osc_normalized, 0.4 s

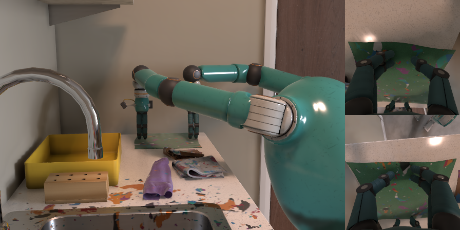R 519 -31 27, -2 2 -100, -67 74 3, 34, tips 0 -26 145, 12 25 147, -12 25 147. L 668 102 29, 0 1 -100, 67 -74 -1, 34, tips 0 26 145, 12 -25 146, -12 -25 147. Base. Camera -451 1310 412, 61 -77 -18, -78 -62 -1

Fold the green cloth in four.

[0.000, 0.005, -0.042, -0.005, -0.004, 0.000, 0.46, 0.000, 0.000, 0.000, 0.000, 0.000, 0.000, 0.000, 0.000, 0.000, 0.002, -0.003, -0.051, 0.000, 0.000, 0.000, 0.45, 0.000, 0.000, 0.000, 0.000, 0.000, 0.000, 0.000, 0.000, 0.000, 0.000, 0.000, 0.000]
